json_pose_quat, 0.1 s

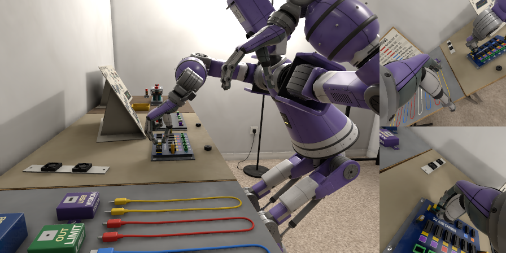R 572 159 51, 0 0 -100, 100 0 0, 13, tips 16 31 124, 24 60 125, 7 60 125, -10 43 56. L 348 367 259, 0 0 -100, -100 0 0, 96, tips 15 12 123, 21 -106 124, 4 -106 125, -13 -107 122. Base. Camera 565 965 317, -11 -96 -26, -99 12 1
{"right": {"position": [0.572, 0.159, 0.051], "rotation": [0.000, -0.707, -0.707, 0.000], "gripper": 0.013, "thumb": [0.016, 0.031, 0.124], "index": [0.024, 0.060, 0.125], "middle": [0.007, 0.060, 0.125], "ring": [-0.010, 0.043, 0.056]}, "left": {"position": [0.348, 0.367, 0.259], "rotation": [0.000, 0.707, -0.707, 0.000], "gripper": 0.096, "thumb": [0.015, 0.012, 0.123], "index": [0.021, -0.106, 0.124], "middle": [0.004, -0.106, 0.125], "ring": [-0.013, -0.107, 0.122]}, "base": [0.000, 0.000, 0.000]}

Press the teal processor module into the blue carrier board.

{"right": {"position": [0.573, 0.159, 0.051], "gripper": 0.000, "thumb": [0.018, 0.048, 0.119], "index": [0.022, 0.051, 0.122], "middle": [0.006, 0.051, 0.121], "ring": [-0.010, 0.042, 0.056]}}
